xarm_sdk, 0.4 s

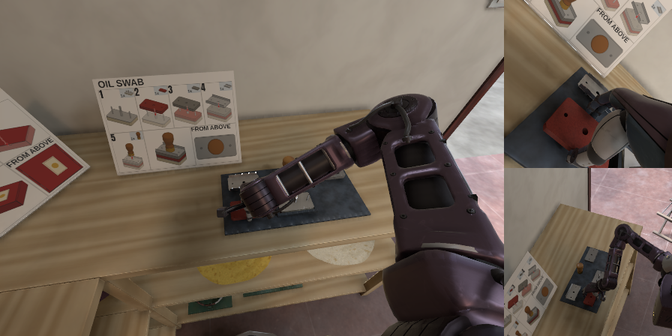R 456 -112 28, 0 0 -100, 99 -14 0, 51, tips 13 5 105, 20 69 105, 5 69 105, -8 33 51, -18 33 46. Camera 128 -25 542, 66 -20 -72, -29 -96 0
arm.set_servo_cartesian([456.2, -112.1, 28.3, -179.9, -0.2, 81.8])
arm.set_gripper_position(541)
arm.move_thumb(13.0, 4.8, 104.6)
arm.move_index(19.6, 68.8, 105.1)
arm.move_middle(5.4, 68.6, 104.9)
arm.move_ring(-8.3, 33.3, 51.1)
arm.move_little(-17.7, 32.9, 46.1)

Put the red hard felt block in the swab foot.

arm.set_servo_cartesian([451.2, -160.0, 76.0, -180.0, -0.2, 81.8])
arm.set_gripper_position(382)
arm.move_thumb(13.0, 20.7, 103.6)
arm.move_index(19.6, 61.7, 105.1)
arm.move_middle(5.3, 60.3, 103.2)
arm.move_ring(-8.3, 34.3, 48.5)
arm.move_little(-17.8, 33.9, 43.6)
